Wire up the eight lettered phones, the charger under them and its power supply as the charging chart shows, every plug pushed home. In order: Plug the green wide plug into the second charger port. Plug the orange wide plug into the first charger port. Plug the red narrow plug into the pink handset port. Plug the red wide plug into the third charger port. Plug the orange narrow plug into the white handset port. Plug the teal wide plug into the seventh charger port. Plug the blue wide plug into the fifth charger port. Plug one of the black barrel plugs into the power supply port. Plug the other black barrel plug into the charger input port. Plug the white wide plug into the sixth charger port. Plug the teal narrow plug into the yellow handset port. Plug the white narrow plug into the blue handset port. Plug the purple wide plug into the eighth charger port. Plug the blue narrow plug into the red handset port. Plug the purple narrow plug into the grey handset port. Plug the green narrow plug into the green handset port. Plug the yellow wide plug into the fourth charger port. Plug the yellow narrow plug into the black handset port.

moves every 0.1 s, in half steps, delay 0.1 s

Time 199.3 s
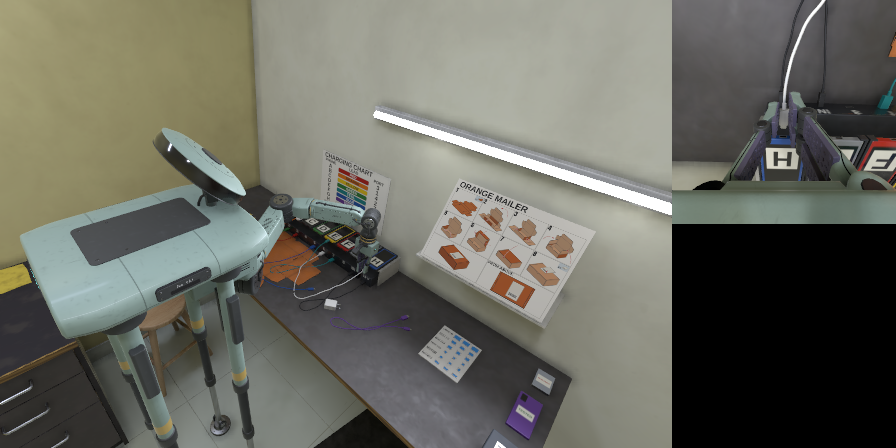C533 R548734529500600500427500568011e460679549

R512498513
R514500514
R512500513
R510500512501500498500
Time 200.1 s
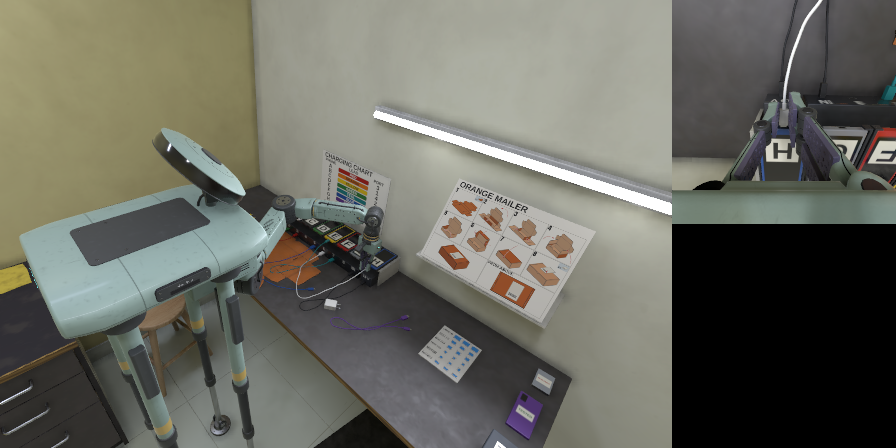C533 R551734532499600499427500568011e463680548

hold
R508500507
R509500510
R509500510
R507500509
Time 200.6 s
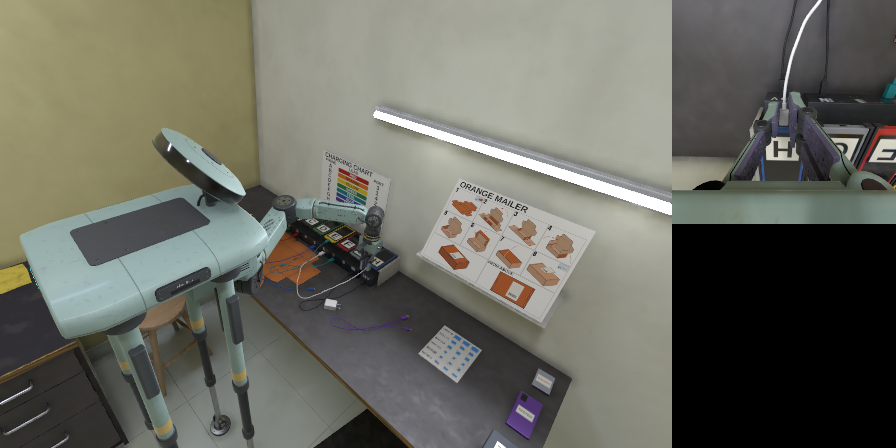C533 R552734533499600499427500568011e464680548

hold
hold
R505500504e494490500
R500500500
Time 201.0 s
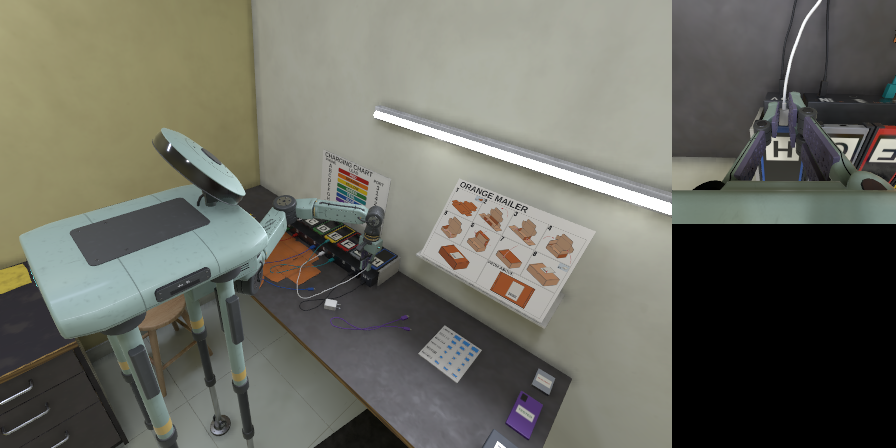C533 R552734533499600499427500568011e464680548

R498500499
R497500497
hold
hold
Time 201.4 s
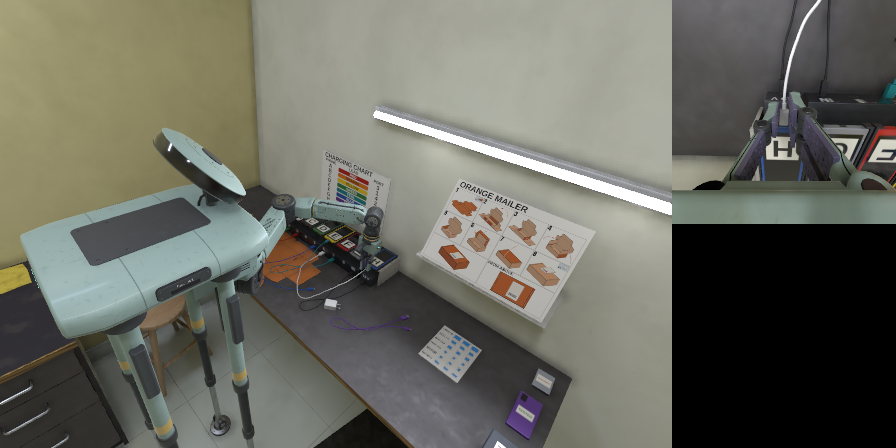C533 R552734532500600500427500568011e463679548

hold
R499500497499500502511
hold
R498498499
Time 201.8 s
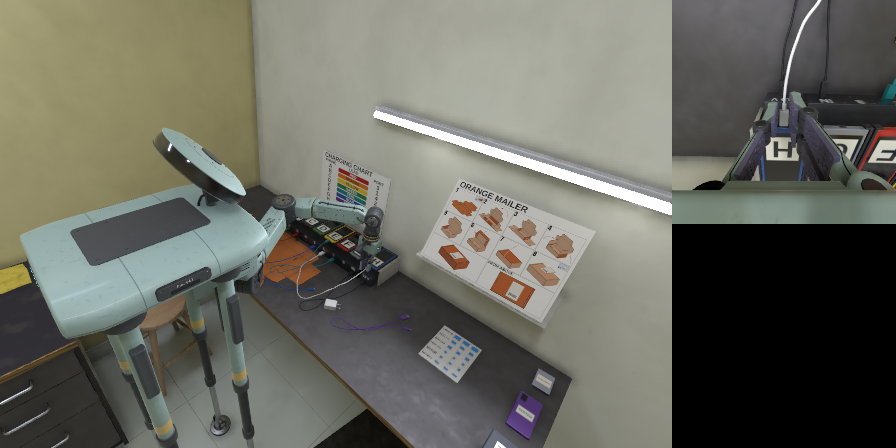C533 R552734532500600500427500568019e463679548

hold
R497498497
R493494491
R491478488
